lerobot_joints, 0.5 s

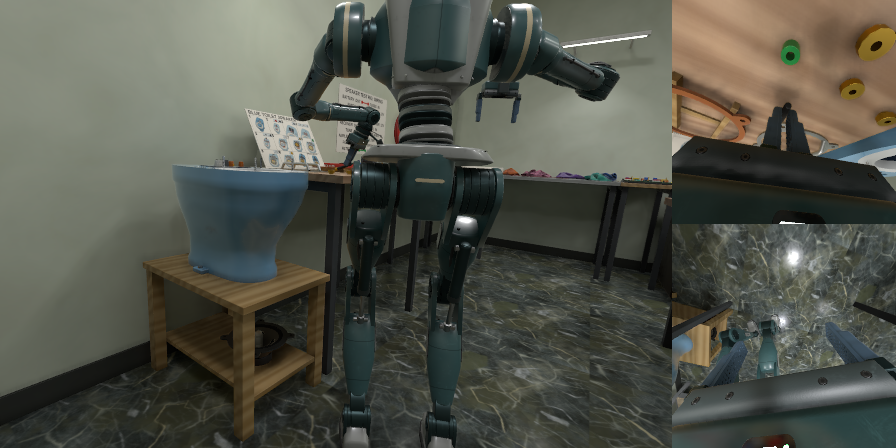R joints 57 66 -39 126 92 -114 55, 347 -297 1023, -1 0 -100, 0 -100 0, 110. L joints 59 32 -71 93 43 -106 -57, 499 226 845, 14 40 -91, -95 33 0, 8. Torso joints 393. Base. Camera -937 139 846, 98 8 -18, 9 -99 5
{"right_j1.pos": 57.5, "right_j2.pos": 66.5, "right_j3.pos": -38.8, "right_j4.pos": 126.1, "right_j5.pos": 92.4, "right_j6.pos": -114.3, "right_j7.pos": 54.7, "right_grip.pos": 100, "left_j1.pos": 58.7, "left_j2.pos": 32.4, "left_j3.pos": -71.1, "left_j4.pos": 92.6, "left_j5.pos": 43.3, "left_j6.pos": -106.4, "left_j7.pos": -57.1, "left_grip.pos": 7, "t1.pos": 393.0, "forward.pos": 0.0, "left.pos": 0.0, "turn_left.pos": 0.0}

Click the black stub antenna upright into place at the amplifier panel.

{"right_j1.pos": 57.5, "right_j2.pos": 66.4, "right_j3.pos": -38.8, "right_j4.pos": 126.1, "right_j5.pos": 92.3, "right_j6.pos": -114.4, "right_j7.pos": 54.7, "right_grip.pos": 100, "left_j1.pos": 55.6, "left_j2.pos": 38.6, "left_j3.pos": -59.5, "left_j4.pos": 89.7, "left_j5.pos": 60.6, "left_j6.pos": -98.0, "left_j7.pos": -67.2, "left_grip.pos": 0, "t1.pos": 393.0, "forward.pos": 0.0, "left.pos": 0.0, "turn_left.pos": 0.0}
